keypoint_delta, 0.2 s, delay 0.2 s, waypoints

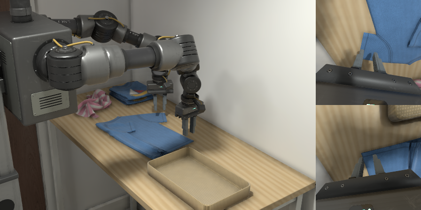R 120 816 1577, 0 100 0, -77 0 -64, 27. L 7 815 1805, 0 100 0, -99 0 -11, 27. Base. Camera 867, 0 41 91, 100 0 0

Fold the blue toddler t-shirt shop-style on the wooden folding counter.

R505531508500500500500500500 L511531506501501502501501502 B500500500
